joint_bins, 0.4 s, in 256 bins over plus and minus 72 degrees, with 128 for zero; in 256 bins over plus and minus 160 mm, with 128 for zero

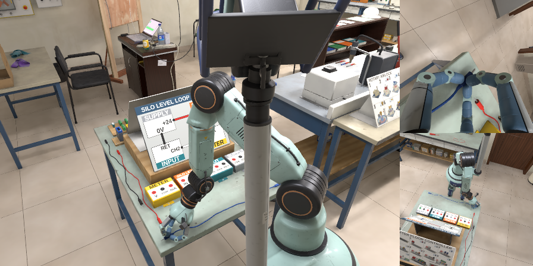R joints -28 39 134 120 33 -123, 272 307 22, 0 59 -81, 87 40 29, 7, tips 0 -13 132, 7 4 130, -11 8 133. Torso joints 290. Base. Camera -372 534 907, 73 -42 -54, -52 -86 -2

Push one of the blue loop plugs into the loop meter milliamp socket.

128 120 130 120 125 138 0 128 128 128 128 128 128 127 128 128 128 128 128 128
